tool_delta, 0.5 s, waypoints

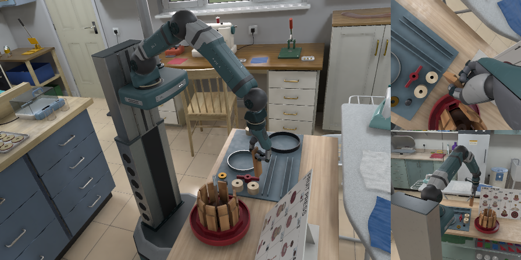R 111 678 885, -54 80 27, 72 60 -36, 0, tips 25 58 117, 23 69 91, 5 70 98. Base. Camera 1699, -7 53 85, 99 14 0

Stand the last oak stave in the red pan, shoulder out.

R386447501500436414500t500507496i500500501m500500500 B500500500
